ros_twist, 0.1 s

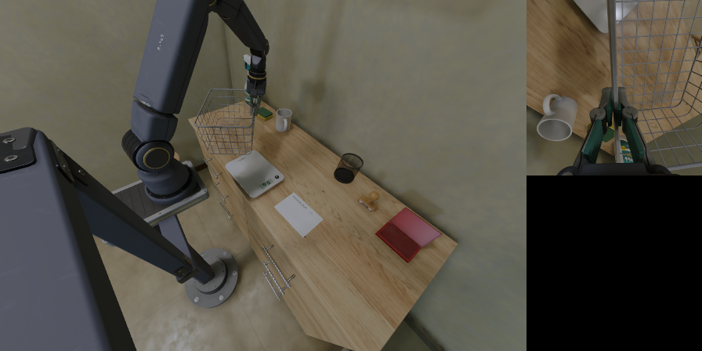R 512 189 180, -9 7 -99, -80 59 11, 4. Camera 154 -397 581, 36 52 -77, 82 -57 0

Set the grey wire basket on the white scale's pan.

twist: {linear: {x: -0.044, y: -0.215, z: -0.007}, angular: {x: -0.02, y: 0.02, z: -0.32}}
gripper: {position: 0.000}
